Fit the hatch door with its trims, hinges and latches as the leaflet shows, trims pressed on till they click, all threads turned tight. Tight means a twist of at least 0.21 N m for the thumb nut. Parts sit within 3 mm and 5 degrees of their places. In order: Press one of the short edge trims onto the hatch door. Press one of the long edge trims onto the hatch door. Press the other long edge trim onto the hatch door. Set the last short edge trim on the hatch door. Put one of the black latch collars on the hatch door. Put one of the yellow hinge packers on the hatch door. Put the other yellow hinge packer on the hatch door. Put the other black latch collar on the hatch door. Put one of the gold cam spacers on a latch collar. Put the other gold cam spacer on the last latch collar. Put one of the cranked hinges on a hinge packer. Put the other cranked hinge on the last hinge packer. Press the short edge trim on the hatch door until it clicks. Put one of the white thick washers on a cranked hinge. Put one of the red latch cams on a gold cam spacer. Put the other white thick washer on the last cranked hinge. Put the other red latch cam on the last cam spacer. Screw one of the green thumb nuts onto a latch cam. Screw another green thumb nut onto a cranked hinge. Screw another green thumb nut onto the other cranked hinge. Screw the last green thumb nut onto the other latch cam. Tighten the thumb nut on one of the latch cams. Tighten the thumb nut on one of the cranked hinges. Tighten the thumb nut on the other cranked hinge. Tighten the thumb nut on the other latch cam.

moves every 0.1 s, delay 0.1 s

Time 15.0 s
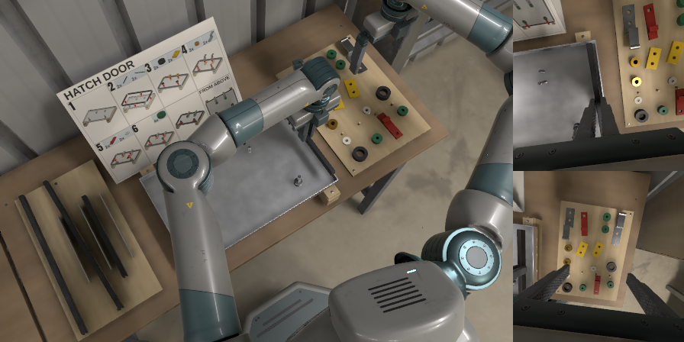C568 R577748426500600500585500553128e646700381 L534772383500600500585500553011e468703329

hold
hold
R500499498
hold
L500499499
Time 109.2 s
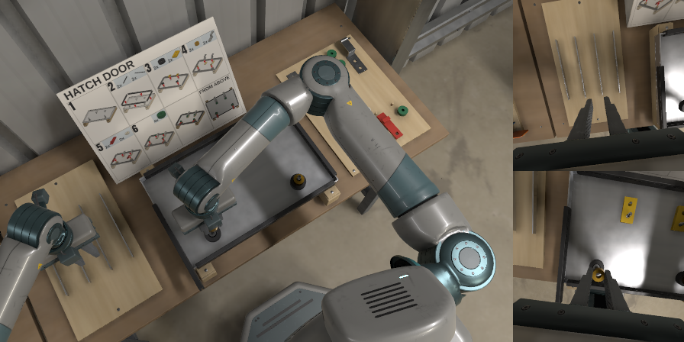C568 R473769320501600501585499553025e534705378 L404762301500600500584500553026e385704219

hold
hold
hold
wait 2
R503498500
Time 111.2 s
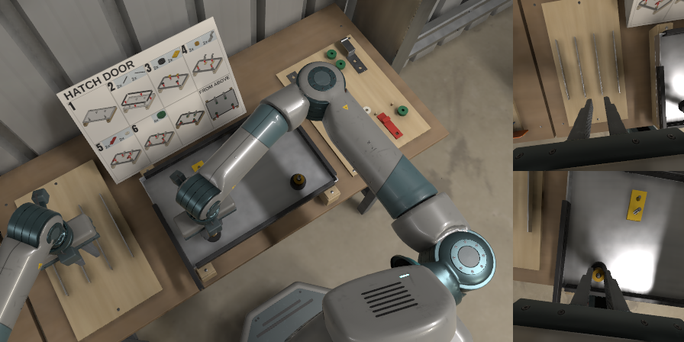C568 R473776320500600500584500554025e534709378 L404762301500600500584500553026e385704219

hold
hold
R501503500
R502507500
R502509499
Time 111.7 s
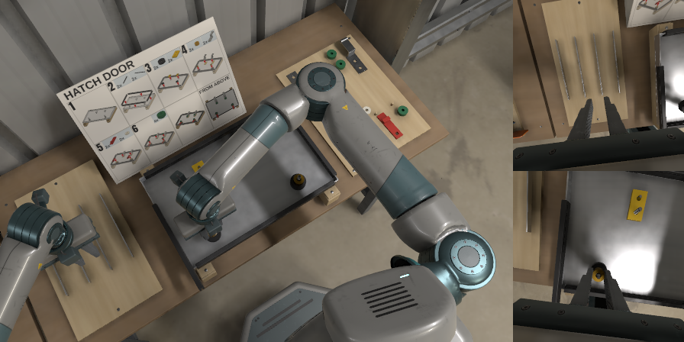C568 R473777320500600500584500554025e534710378 L404762301500600500584500553026e385704219

R502507499
hold
hold
hold
R501500500500500500514
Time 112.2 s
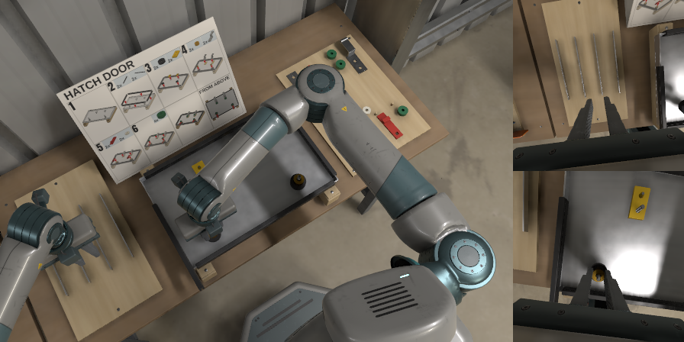C568 R473779320500600500584500554025e534711378 L404762301500600500584500553026e385704219

hold
hold
hold
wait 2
R502484500
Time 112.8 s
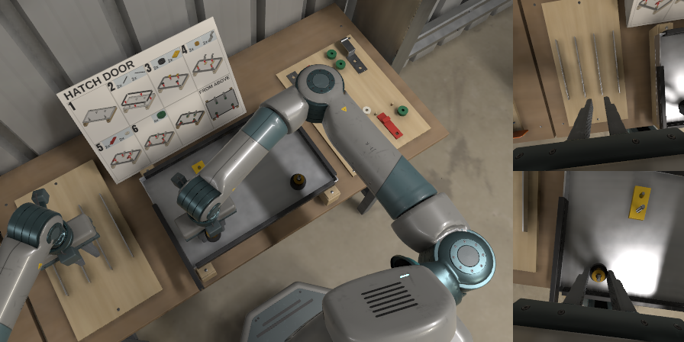C568 R473779320500600500584500554039e534711378 L404762301500600500584500553026e385704219

R503468503
R510457518
R519457535
R528466552
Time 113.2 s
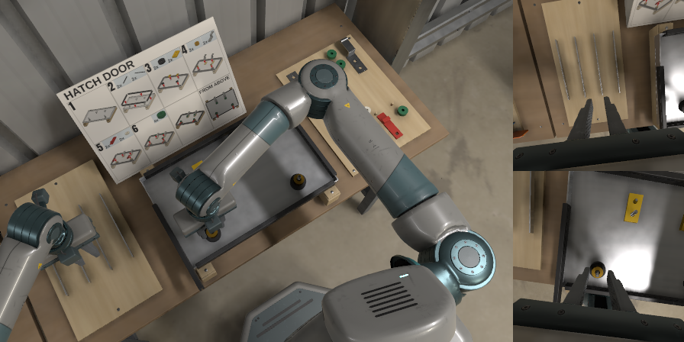C568 R474769323500600500584500554039e539704381 L404762301500600500585500553026e385704219

R534476562500501500503
R536487567
R536493569
R536497569500500499500
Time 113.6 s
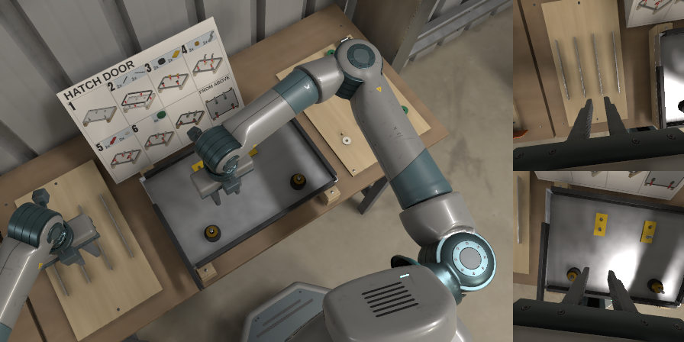C568 R485761344499600500585501553042e560702390 L404762302500600500585500553026e385704219

R536500569500500499503e558505515
R537503569e555504511
R536505569
R536507569
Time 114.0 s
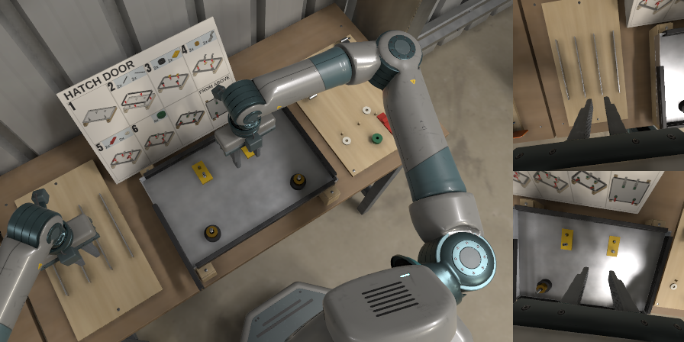C568 R497762369500600499585500553045e581704394 L404762301500600500584500553026e385705219

R536508568501500500503
R536511568
R536512568
R536514568
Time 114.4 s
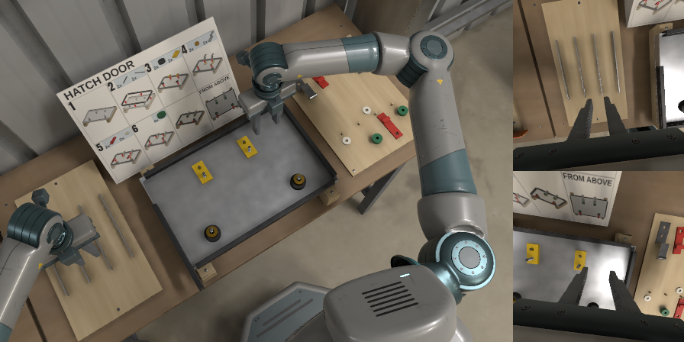C568 R508765389500600499585500553048e593706395 L404762301500600500584500553026e385705219

R536515567e526508499
R535518567e520508499
R534520565e516508499
R532524560e510510499
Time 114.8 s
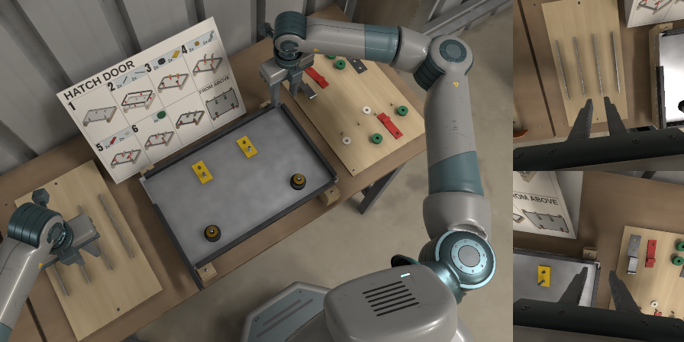C568 R520770413500600499585501553048e603709395 L404762301500600500585500553026e385704219

R528526553
R521526540
R515525528
R508517514
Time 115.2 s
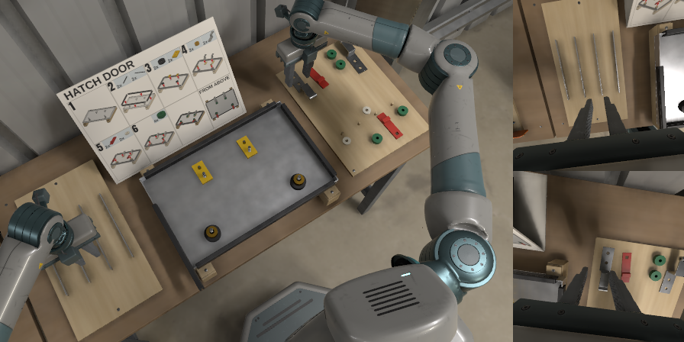C568 R531780434500600499585500553048e607714394 L404762301500600500584500553026e385705219

R503508506
hold
hold
hold
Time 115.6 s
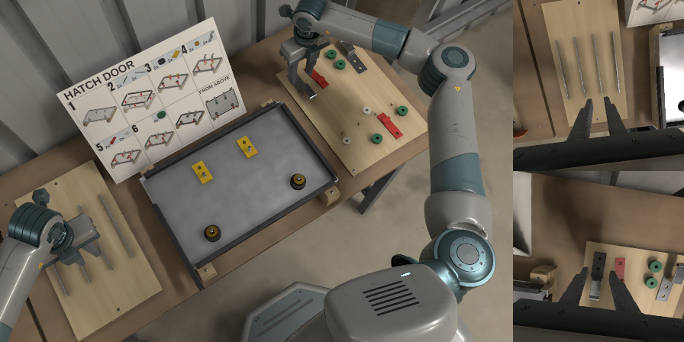C568 R532783437500600500585500553048e607715394 L404762301500600500585500553026e385705219

hold
hold
R500499498
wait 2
R500499499
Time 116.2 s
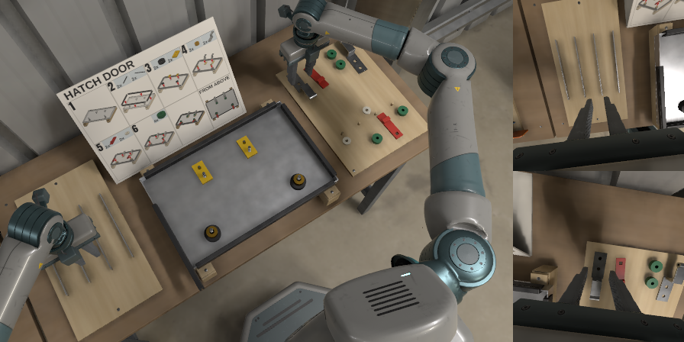C568 R532783436500600500585500553048e607715394 L404762301500600500584500553026e385705219

hold
hold
R501508500
R501516500500501500500
R501521500
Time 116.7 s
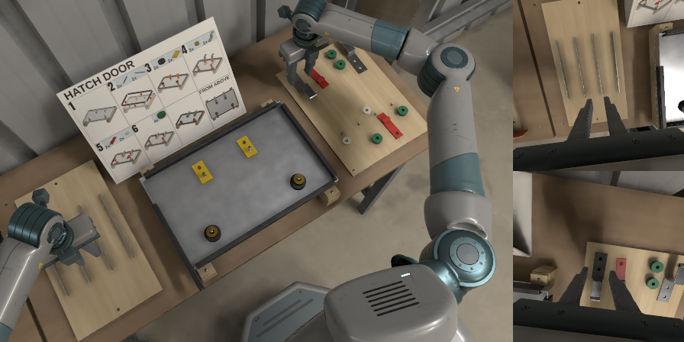C568 R532785436500600500585500553048e606715394 L404762301500600500584500553026e385705219

R501519499
R500515499
R501511499
R501506499
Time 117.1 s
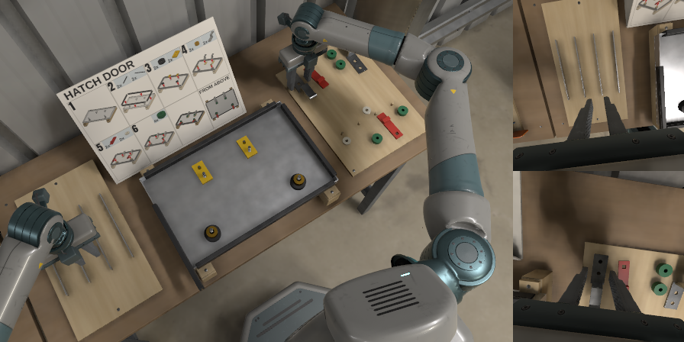C568 R532792436500600500585500552048e606719394 L404762301500600500585500553026e385705219

hold
hold
R500499499500500500460
R500499499500500500460
R500499499500500500460
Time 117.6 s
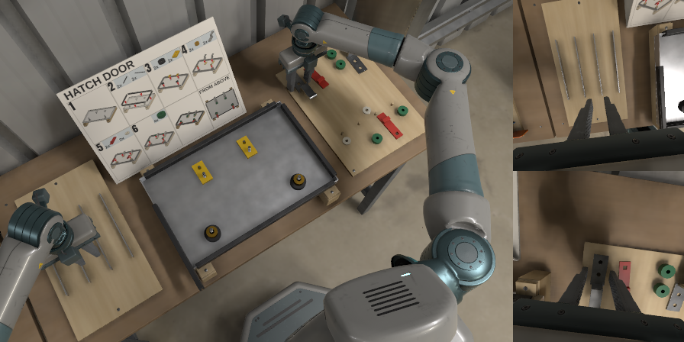C568 R532793436500600500585500552048e606720394 L404762301500600500584500553026e385705219

R501499500500500501490
R501499500500500501490
R501499500500500500490
hold
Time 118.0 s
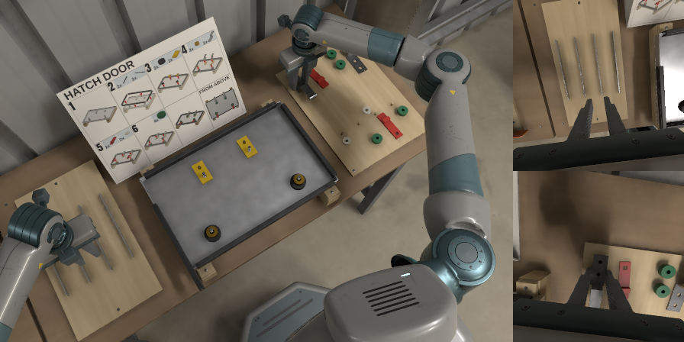C568 R532793436500600500585500552031e606720394 L404762301500600500584500553026e385705219

hold
hold
hold
R498484495500506501500
R494469490500515500500
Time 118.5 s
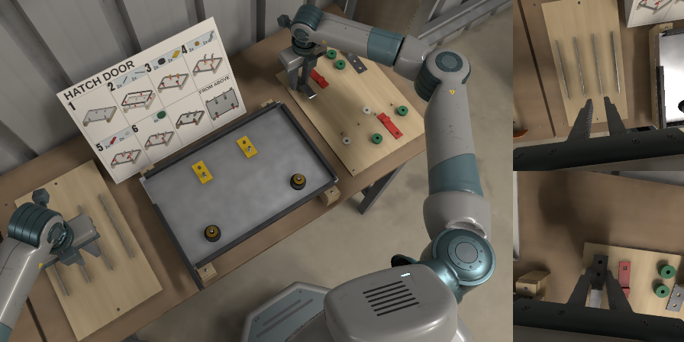C568 R532793436500600500585500552031e606719394 L404762301500600500584500553026e385705219

R488459482500528500500
R484461475500538500500
R480468471500545500500
R479475470499548500500
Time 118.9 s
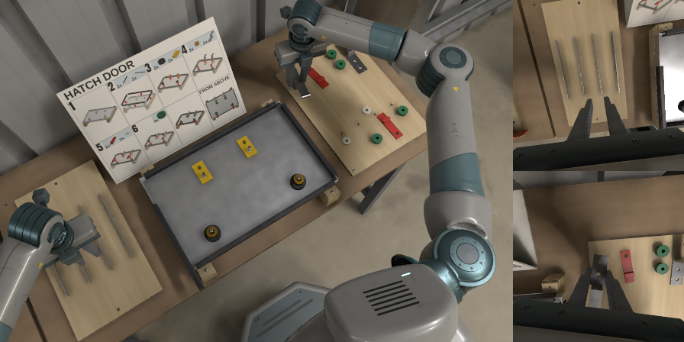C568 R527780430500600501598500520031e605714395 L404762301500600500585500553026e385705219

R479480470499550500500
R479483470499550500500e485491502
R480486469500550500500
R479488469500550500500
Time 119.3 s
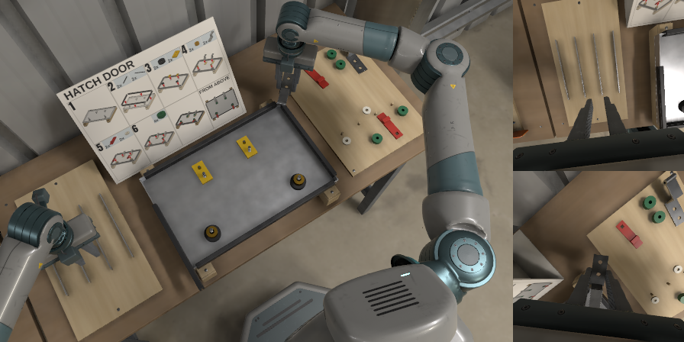C568 R520774420500600500592500462031e600711395 L404762301500600500584500553026e385704219

R479490470500550501500
R479491470500550501500
R479493470500550500500
R480494470500550500500
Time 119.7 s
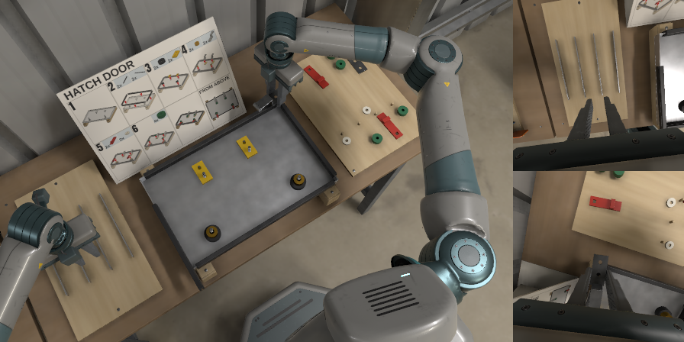C568 R512771410500600500555500416031e595710395 L404762301500600500585500553026e385704219

R480495470499549500500
R480496470499549501500
R479497470500549501500
R479499470500550500500e477498499
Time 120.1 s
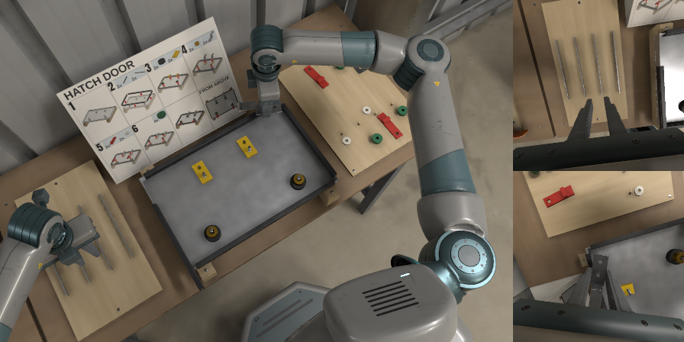C568 R504769400500600500498500400031e588710395 L404762301500600500584500553026e385704219

R479500470500550500500e476497498 Le500501504
R480502470500549500500
R482505473500545501500
R484506476500540501500
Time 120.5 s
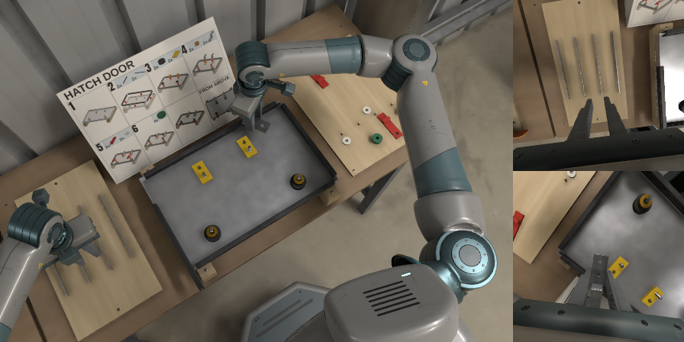C568 R497770389500600500443500418031e581709395 L404762301500600500584500553026e385705219

R488509481500531501500
R492511486500523500500
R495508492500513500500
R499504496
